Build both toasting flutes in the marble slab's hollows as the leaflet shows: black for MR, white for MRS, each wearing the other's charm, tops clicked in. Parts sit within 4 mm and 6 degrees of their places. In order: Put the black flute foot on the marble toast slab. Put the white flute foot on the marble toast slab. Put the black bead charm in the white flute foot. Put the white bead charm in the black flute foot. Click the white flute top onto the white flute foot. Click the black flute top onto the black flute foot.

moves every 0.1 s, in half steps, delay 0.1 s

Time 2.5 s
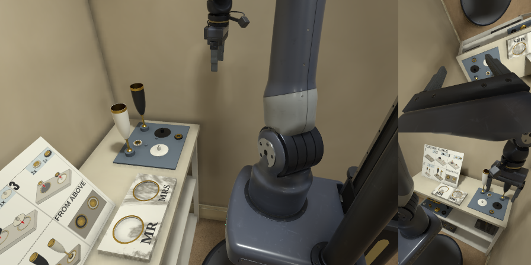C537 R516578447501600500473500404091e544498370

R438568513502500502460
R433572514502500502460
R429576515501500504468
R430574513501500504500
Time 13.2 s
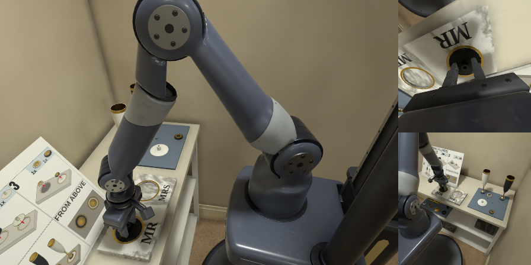C537 R450654341492600503473501404034e490519344

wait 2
R502486500500500500503
R501472504
R503462521
R507460544498500500500
R508464574
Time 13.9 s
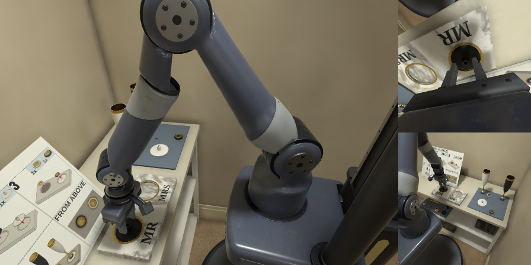C537 R450649343492600503473501404037e494516345

R509472596498500498500
R511480607
R513486609501500496500
R512488611
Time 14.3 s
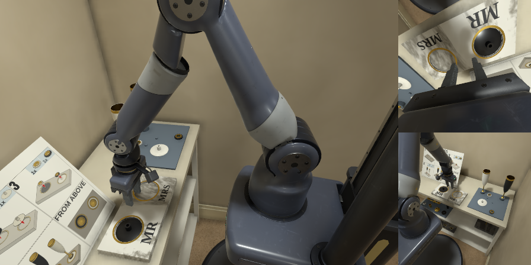C537 R451644359493600501473499404037e499512356

R511492609501500496500
R513494609
R512496611501500496500
R513498607501500496500
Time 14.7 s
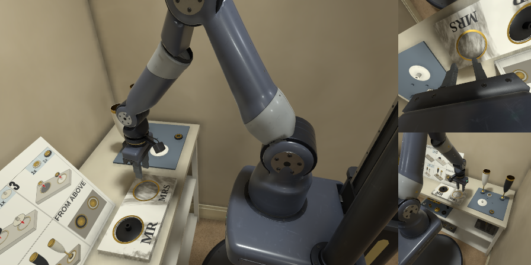C537 R454641386496600501473500404037e501513369

R513500607501500496500
R512502611
R513506609501500496500
R510514601
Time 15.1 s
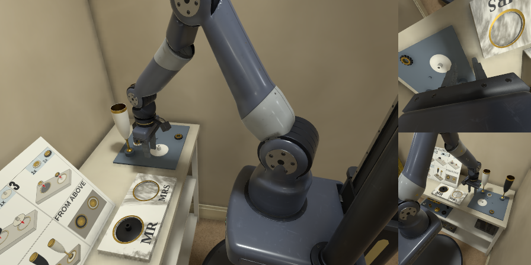C537 R457641409498600500473500404037e502517381

R510522586500500498500
R506526557
R504524528
R502514509
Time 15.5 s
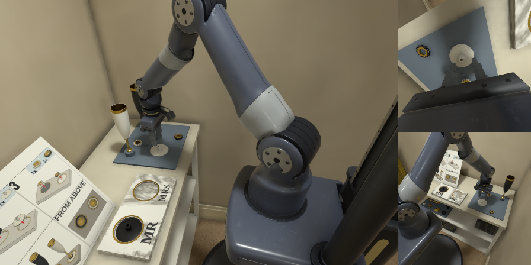C537 R459646428500600500473500404037e501523392

hold
hold
hold
hold
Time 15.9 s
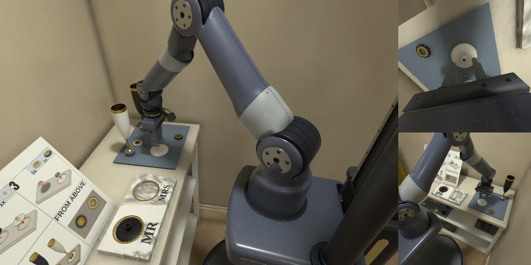C537 R459648429500600500473500404037e500525393

R501498496
hold
hold
hold
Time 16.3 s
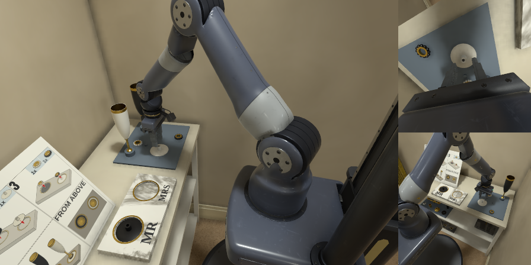C537 R459648428500600500473500404037e500524393

R502514498
R502530500
R504536501
R502530500
R502522498
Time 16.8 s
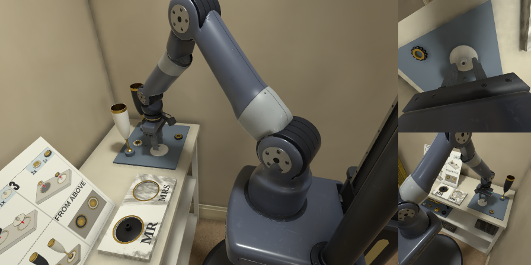C537 R459653429500600500473500404037e498527395

R500514500
R502506500
hold
hold
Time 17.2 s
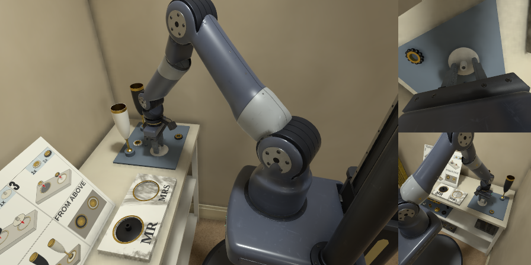C537 R459657428500600500473500404037e497530396

hold
R500498500500502500463
hold
hold
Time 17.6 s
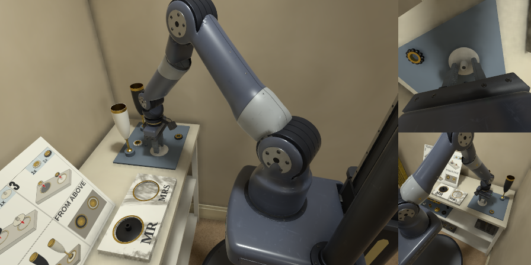C537 R459657429500600500472500404030e497530396

hold
R502500498
hold
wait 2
R502486498
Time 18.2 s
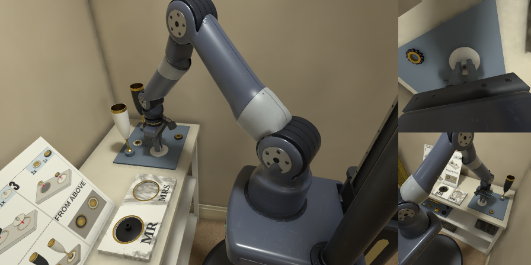C537 R459657429500600500472500404015e497530396

R502472492
R500458473
R497452448
R495458421
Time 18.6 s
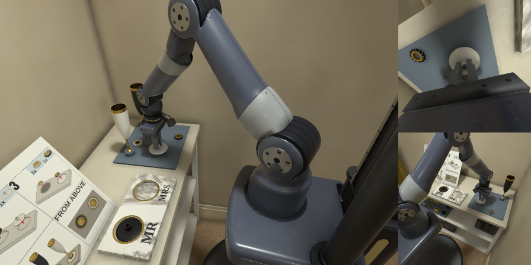C537 R459650425500600500472500404015e499526393

R493466400
R493476392
R494480390
R494488390
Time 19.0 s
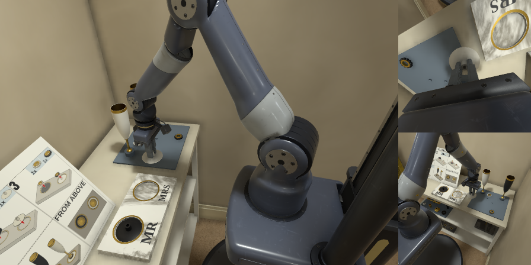C537 R457643403500600501472501404015e500517380

R493494392
R493506402
R495516419
R499524451
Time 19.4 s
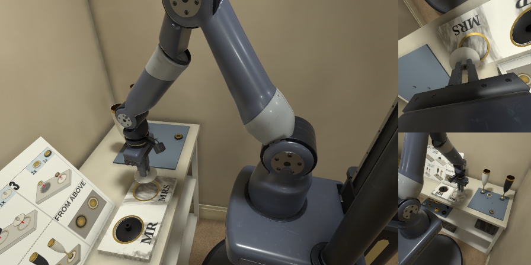C537 R456643381500600501472501404015e499514368

R499526475
R499516494
hold
hold
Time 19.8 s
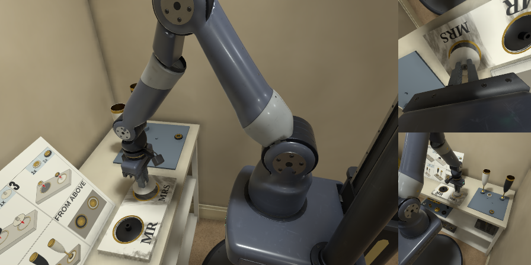C537 R455648376500600501472501404015e496516365

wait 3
R502500502
hold
hold
R502498500
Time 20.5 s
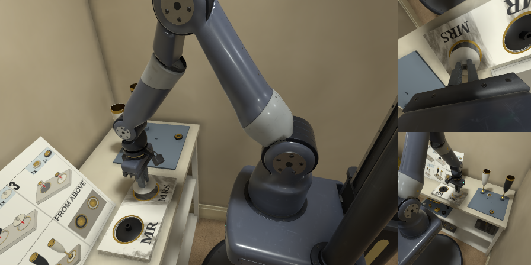C537 R455648376500600500472500404015e496516365

hold
R502504498
R505512495
R507520495
R505522497
R502522498
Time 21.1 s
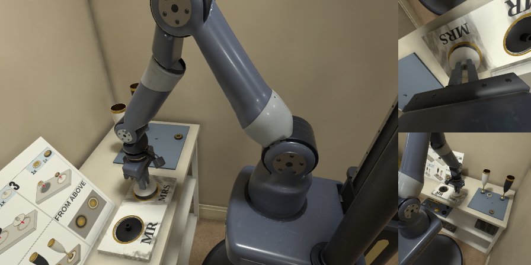C537 R456650376500600501472500404015e494517365

R502516500
R502510500
hold
hold
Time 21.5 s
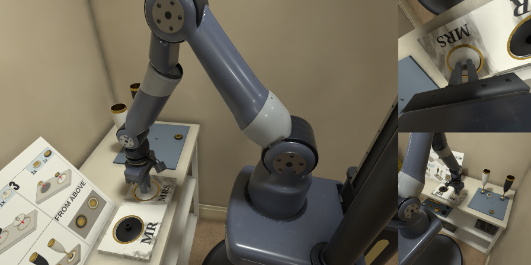C537 R456654375500600500472500404015e491520366

hold
R502500500500500500519
hold
hold
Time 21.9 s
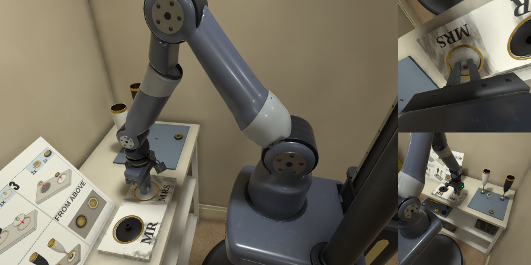C537 R456654375500600500472500404025e491520366

hold
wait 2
R500484502500500500520
R501470504
R507462522
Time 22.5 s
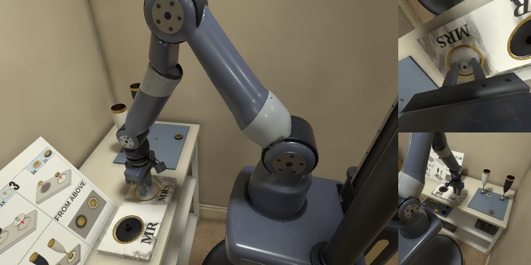C537 R456653375500600500472501404036e492519366

R515462544
R523466573
R528476594
R532484605
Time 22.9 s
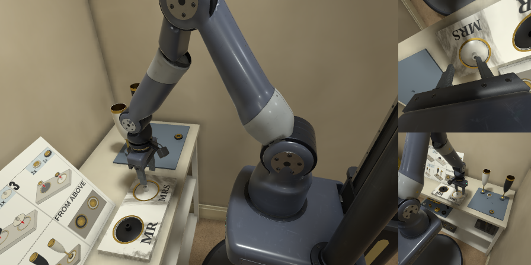C537 R459646385500600500472500404054e499514369

R531490609
R532494607
R533498610
R532500605
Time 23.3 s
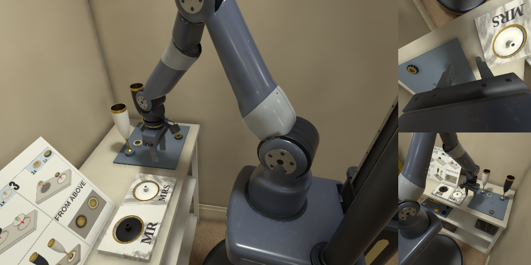C537 R465643408500600500472500404054e505515381

R530502605
R532506605
R532510605
R529518599
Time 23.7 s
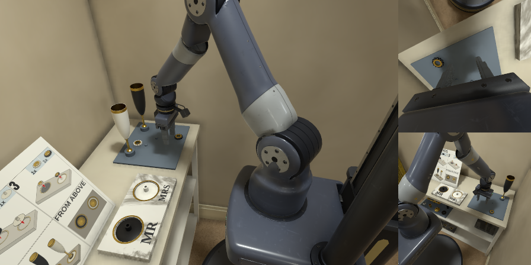C537 R471644428500600500472500404054e508519394

R527526584
R517528553
R507524524
R502514509
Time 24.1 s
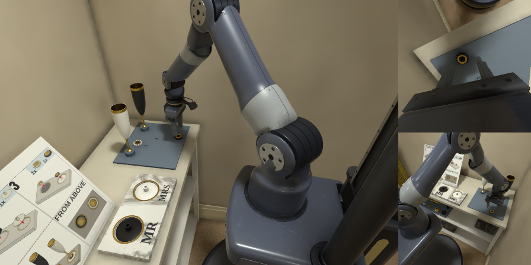C537 R477649449500600499472499404054e510526405

hold
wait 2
R500500498
hold
hold
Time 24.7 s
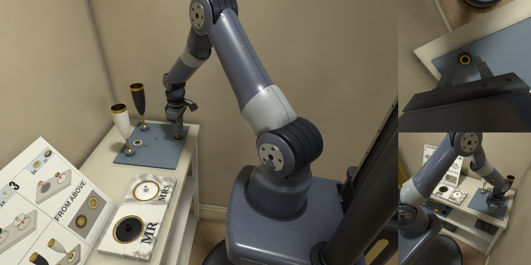C537 R477651450500600500472500404054e510528406

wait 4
R500498498
hold
hold
hold
R500512498
R500524498
R500528498
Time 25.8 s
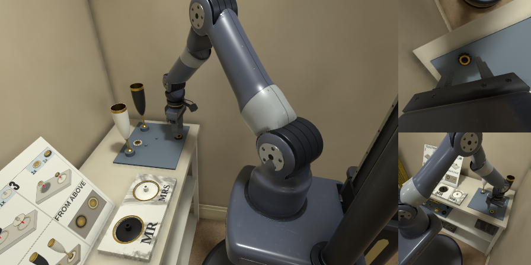C537 R477652450500600500472500404054e509528406

R500526498
R500520500
R500512500
R502506498
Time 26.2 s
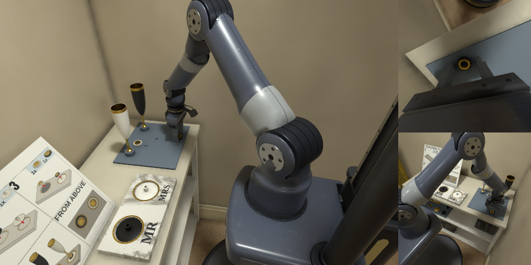C537 R477658450500600500472500404054e507532408

hold
hold
R500498500
R500498500500500500460
R500498498500500500460
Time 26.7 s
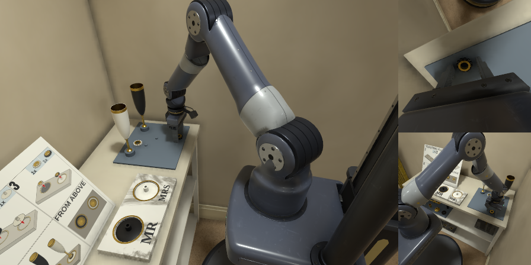C537 R477659450500600500472500404054e507532409

R500498498500500500460
R500498500500498500460
R502500500500498500462
R502500498
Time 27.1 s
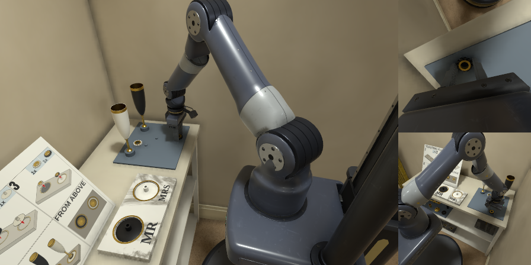C537 R477658450500600500473500404038e507532409

hold
hold
R500486498
R499472494
R494462472
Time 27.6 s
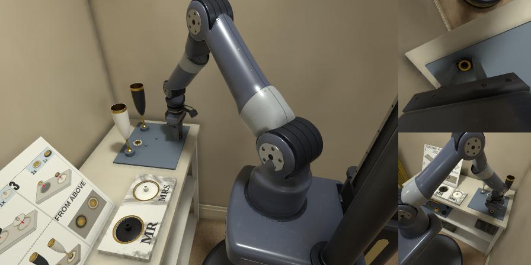C537 R477657450500600500473500404037e507532408

R485458446
R478460421
R474468404
R473476398
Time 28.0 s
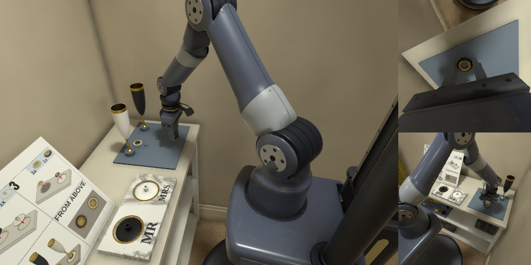C537 R473648436500600501473501404037e508524400

R472480395
R472484395
R472486395
R472488395
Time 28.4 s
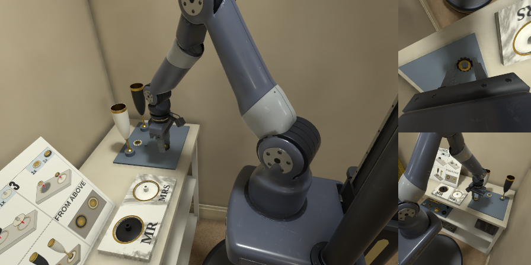C537 R467644413500600501473501404037e505517386

R472490395
R470494395
R472498395498500502500
R474508404
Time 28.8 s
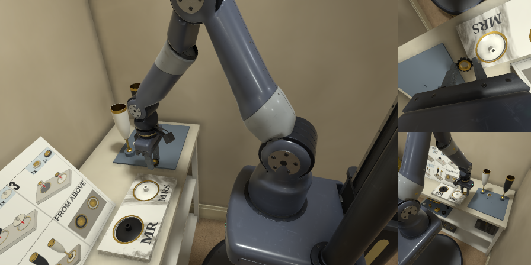C537 R461643394500600501473501404037e502513373

R477516417
R485522446
R493524474
R498514491
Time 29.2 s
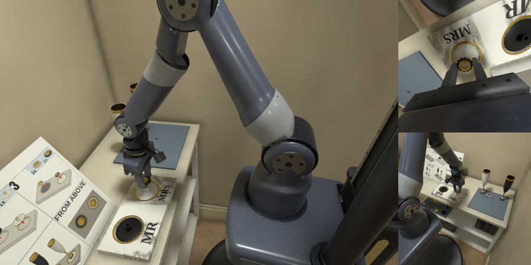C537 R456647376500600500473500404037e498514365

R500504498
hold
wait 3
R502498502
hold
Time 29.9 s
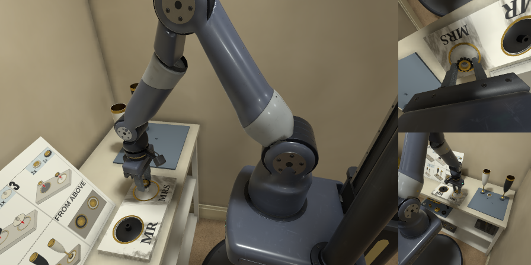C537 R456648375500600500473500404037e496516365

R502500502
hold
hold
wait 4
R502504500
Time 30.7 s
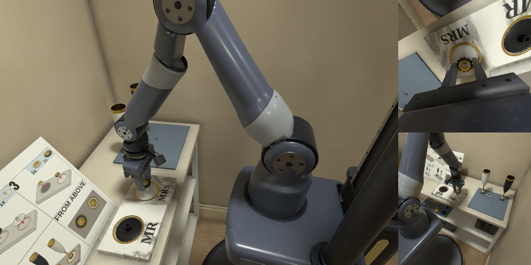C537 R456648375500600500473500404037e496516365

R502510500
R500512500
R500510500
R502508500
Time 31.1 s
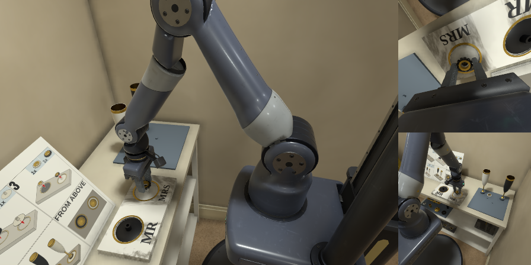C537 R456650375500600500473500404037e495517365

R502508500
hold
hold
hold
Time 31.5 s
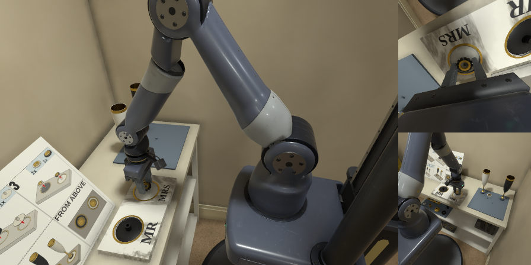C537 R456651375500600500473500404037e493518365

R502508500
R502516500
R502516500
R502510500
R500504500
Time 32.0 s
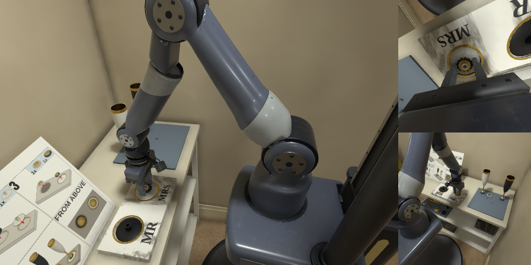C537 R456654375500600500473500404037e492519366

hold
R502500500
hold
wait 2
R502500500500500500515
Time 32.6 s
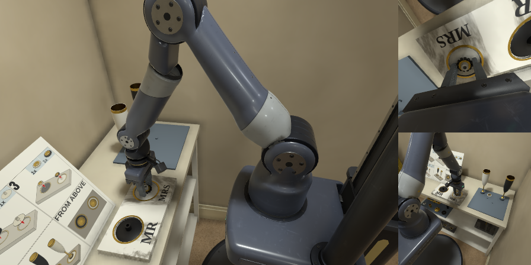C537 R456655375500600500473500404037e491520366

hold
hold
hold
hold
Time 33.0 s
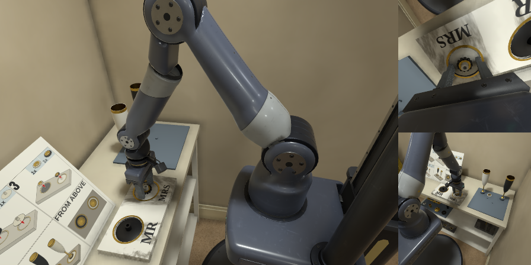C537 R456655375500600500473500404052e491520366

hold
R500486500
R501472504
R497462524501496506500
R494462548502490511500
R487468575505484515500
